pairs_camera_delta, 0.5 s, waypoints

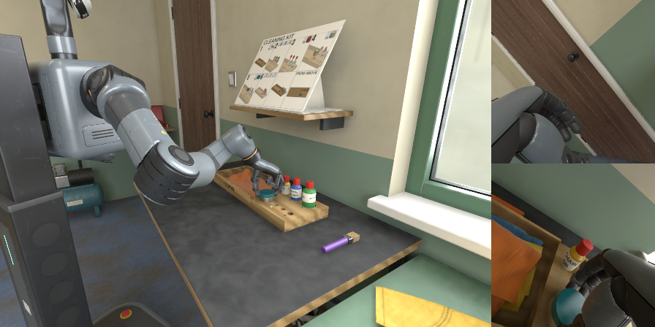R 72 96 898, 1 96 29, 95 -10 30, 42, tips 17 16 123, 26 74 125, 6 75 124, -14 43 57. L -490 -43 1275, 13 68 72, -20 73 -66, 25, tips 17 -26 123, 25 -67 124, 6 -67 124, -14 -67 121. Camera 417, -1 -96 -29

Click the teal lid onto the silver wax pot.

R: position x=+0 y=+2 z=+1 rotation rx=+0.0 ry=+0.2 rz=+0.1 grip=-15 thumb thumb_x=+2 thumb_y=+21 thumb_z=-4 index index_x=-1 index_y=-10 index_z=-2 middle middle_x=+0 middle_y=-10 middle_z=-3 ring ring_x=+0 ring_y=+0 ring_z=+0 | L: position x=+0 y=+1 z=+0 grip=-1 thumb thumb_x=+0 thumb_y=+0 thumb_z=+0 index index_x=+1 index_y=-1 index_z=+0 middle middle_x=+0 middle_y=+0 middle_z=+0 ring ring_x=+0 ring_y=+0 ring_z=+0
